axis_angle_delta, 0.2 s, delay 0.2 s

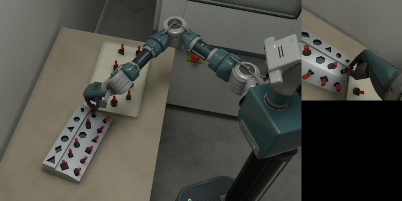R 575 -378 910, 0 -1 -100, 74 -67 1, 0, tips 15 36 125, 16 58 126, 7 44 67, -10 41 60, -22 41 54. Base. Camera 803 566 2213, -28 -55 -79, -94 34 10

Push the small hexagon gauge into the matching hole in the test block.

position: 0.0 0.0 -0.6; rotation: 0.92 -0.33 -0.21 0.1; gripper: 0.0; thumb: 0.1 0.8 -0.2; index: 0.1 -0.8 -0.2; middle: 0.0 0.0 0.1; ring: 0.0 0.1 -0.1; little: 0.0 0.0 0.0
base: 0.0 0.0 0.0
